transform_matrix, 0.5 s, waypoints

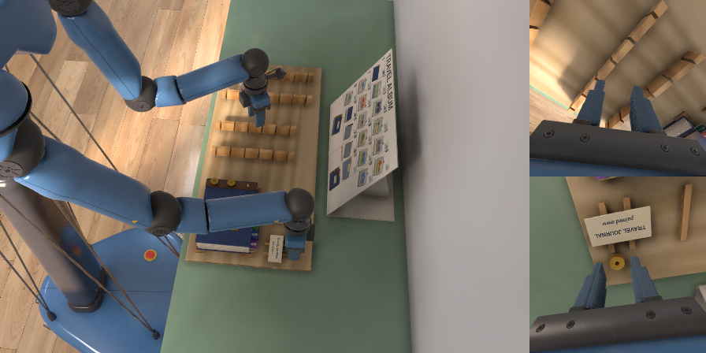R 602 -108 50, 0 0 -100, 6 100 0, 36. L 483 297 107, 1 0 -100, 46 -89 0, 37. Base. Camera 545 -805 1399, -2 57 -82, 100 4 0
right matrix: -0.998 0.056 -0.001 0.602 0.056 0.998 -0.004 -0.108 0.001 -0.004 -1.000 0.050; gripper: 0.036
left matrix: 0.885 0.465 0.005 0.483 0.465 -0.885 0.000 0.297 0.004 0.002 -1.000 0.107; gripper: 0.037
base: 0.000 0.000 0.000

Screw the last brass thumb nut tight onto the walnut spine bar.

right matrix: -0.998 0.056 -0.001 0.602 0.056 0.998 -0.003 -0.109 0.001 -0.003 -1.000 0.029
left matrix: 0.885 0.465 0.005 0.483 0.465 -0.885 0.000 0.296 0.005 0.002 -1.000 0.107
